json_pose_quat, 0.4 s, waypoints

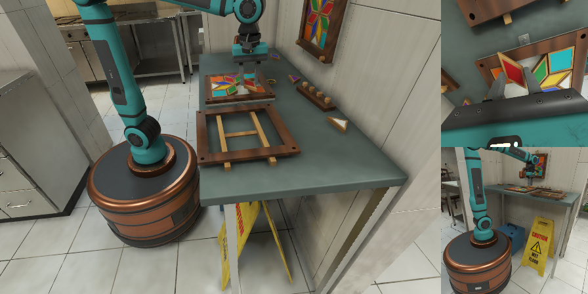R 552 -188 924, 0 -1 -100, -100 8 0, 39. Camera 396 -921 1232, 4 78 -63, 99 -10 -6
{"arm": {"position": [0.552, -0.188, 0.924], "rotation": [0.002, 0.680, -0.733, 0.004], "gripper": 0.039}}

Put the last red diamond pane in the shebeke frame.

{"arm": {"position": [0.538, -0.151, 0.910], "rotation": [0.000, 0.699, -0.715, -0.002], "gripper": 0.029}}
